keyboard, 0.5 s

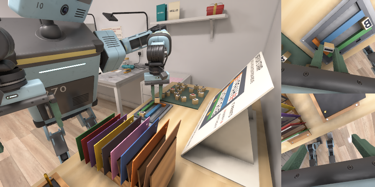R -278 205 259, -1 100 0, -74 0 -67, 110. L 60 294 600, 0 100 1, -100 0 -2, 23. Base. Camera 366, -3 41 91, 100 7 0

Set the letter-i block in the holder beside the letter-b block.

L> a53 f1 s53 e33 x6
